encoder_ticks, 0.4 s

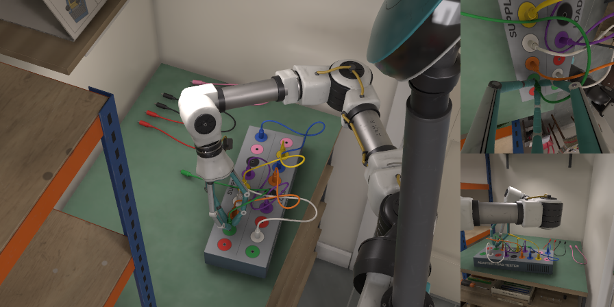R joints 94 61 -84 101 -69 98 70, 441 -214 88, -32 23 -92, -82 43 39, 8, tips 0 -12 197, 8 5 197, -8 5 197. Torso joints 242. Base. Camera 89 587 1486, 24 -56 -79, -92 -39 -1
3115,2742,1095,3195,1260,3168,2846,8,0,-12,197,8,5,197,-8,5,197,242,0,0,2048

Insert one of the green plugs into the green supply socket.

3101,2742,1091,3193,1248,3154,2838,11,0,5,191,-13,-7,187,13,-8,187,242,0,0,2048
